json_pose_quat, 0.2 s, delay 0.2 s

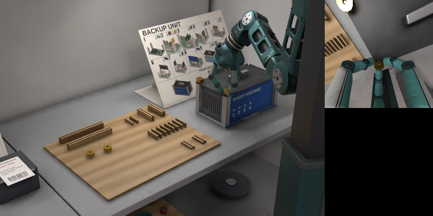R 423 82 144, 0 -1 -100, -44 -90 1, 25, tips 0 -21 151, 18 11 152, -18 10 152. Base. Camera -926 557 816, 87 -17 -46, -19 -98 -1
{"arm": {"position": [0.423, 0.082, 0.144], "rotation": [0.004, 0.974, -0.228, 0.001], "gripper": 0.025, "thumb": [0.000, -0.021, 0.151], "index": [0.018, 0.011, 0.152], "middle": [-0.018, 0.010, 0.152]}, "base": [0.000, 0.000, 0.000]}

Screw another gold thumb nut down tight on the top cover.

{"arm": {"position": [0.424, 0.081, 0.143], "rotation": [0.003, 0.986, -0.168, 0.002], "gripper": 0.005, "thumb": [0.000, -0.005, 0.144], "index": [-0.003, -0.001, 0.140], "middle": [0.002, -0.001, 0.139]}}
